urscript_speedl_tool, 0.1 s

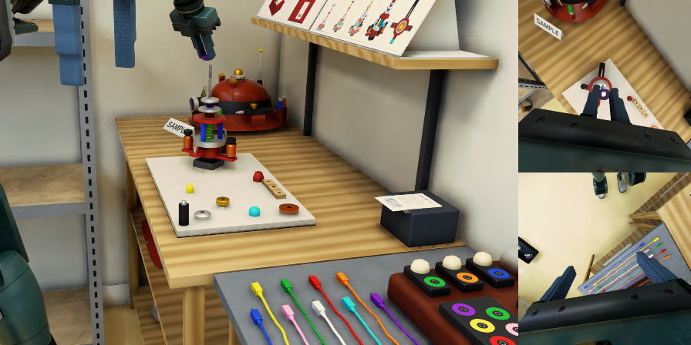R -159 97 614, 0 100 0, 20 0 98, 110. L -123 198 1490, 26 87 43, 85 0 -53, 19. Base. Camera 1273, 1 32 95, 100 -4 0

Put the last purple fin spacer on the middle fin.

speedl(in_tool([0.000, 0.000, 0.000, 0.00, 0.00, 0.00]), a=5) # right
rq_move(0) # right
speedl(in_tool([0.055, -0.002, 0.045, 0.00, 0.00, 0.00]), a=5) # left
rq_move(229) # left
set_base([0.000, 0.000, 0.00])
